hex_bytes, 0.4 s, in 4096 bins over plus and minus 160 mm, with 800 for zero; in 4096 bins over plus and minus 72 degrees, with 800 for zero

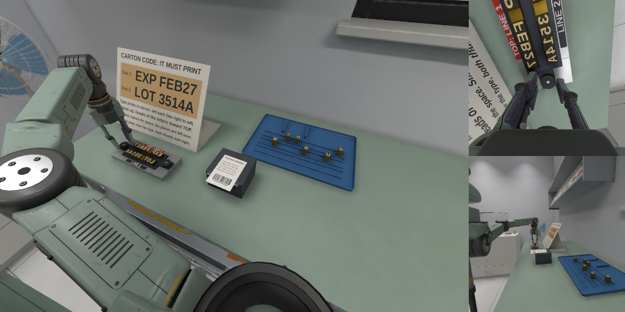R -399 442 498, 0 100 0, -66 0 -75, 35. Base. Head 21 46. Camera 1319, 0 73 69, 100 0 0

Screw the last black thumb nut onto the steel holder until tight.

8018008467FA7FD251B4A800800800800800
